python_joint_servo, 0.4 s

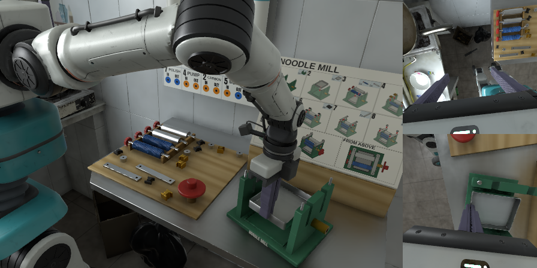R joints 5 108 -43 97 -72 52 -80, 289 -588 87, -1 1 -100, 95 -31 -1, 2. L joints 132 55 -95 116 -55 105 -115, 331 230 406, 0 0 -100, 0 -100 0, 128. Torso joints 402. Base. Camera -250 -695 578, 77 42 -47, 49 -87 2
right.servo_j([0.082, 1.881, -0.757, 1.684, -1.254, 0.911, -1.394])
right.gripper.move(0.002)
left.servo_j([2.311, 0.959, -1.663, 2.030, -0.952, 1.832, -2.005])
left.gripper.move(0.128)
torso.move(0.402)
base.move(0.000, 0.000, 0.000)

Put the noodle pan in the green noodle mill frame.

right.servo_j([0.043, 1.812, -0.754, 1.659, -1.325, 0.867, -1.361])
right.gripper.move(0.000)
